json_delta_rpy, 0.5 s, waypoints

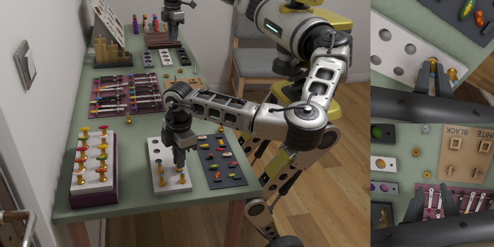R 360 -350 182, 1 0 -100, -26 97 0, 27. L 478 251 50, 0 0 -100, -26 97 0, 10. Base. Camera 627 886 636, -21 -79 -57, -97 25 1

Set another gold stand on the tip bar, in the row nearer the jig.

{"right": {"position": {"x": -0.2, "y": 0.0, "z": 0.1}}, "left": {"position": {"x": -0.7, "y": -0.2, "z": -13.1}, "grip": 0.00}, "base": {"forward": -0.1, "left": 0.0, "turn_left": 0.0}}
